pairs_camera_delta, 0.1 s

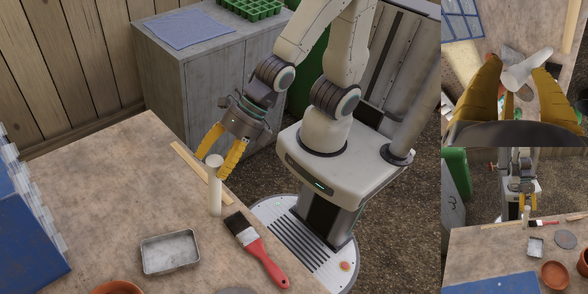R -14 44 757, -52 80 29, 53 3 85, 60. Camera 752, 1 -71 -71

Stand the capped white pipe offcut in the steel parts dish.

position x=+0 y=+0 z=+0 rotation rx=-0.2 ry=+0.0 rz=+0.0 grip=-4
